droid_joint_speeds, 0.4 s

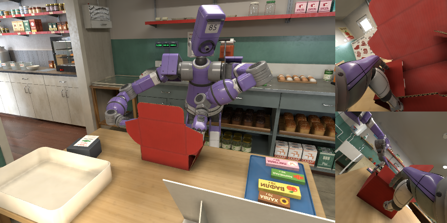R joints 57 63 -39 84 153 -61 -105, 498 -233 80, 29 64 -71, 11 72 69, 47, tips 15 16 125, 21 77 125, 4 78 125, -12 78 122. L joints 132 24 -123 121 32 -76 128, 521 28 79, 24 -11 -96, -96 -17 -22, 72, tips 15 12 122, 15 -107 123, 6 -43 74, -10 -40 66. Torso joints 381. Base. Camera 1428 165 580, -90 -26 -34, -27 96 -3

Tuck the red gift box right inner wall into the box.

[0.15, -0.01, -0.02, 0.38, -0.56, 0.32, 0.55, 0.51, 0.000, 0.000, 0.000, 0.003, 0.004, 0.002, 0.000, 0.000, 0.000, 0.000, 0.000, 0.000, 0.01, 0.01, 0.00, 0.01, 0.01, 0.00, -0.01, 0.42, -0.003, -0.002, 0.000, 0.000, 0.000, 0.000, 0.000, 0.000, 0.000, 0.000, 0.000, 0.000, -0.002, 0.000, 0.000, 0.000]
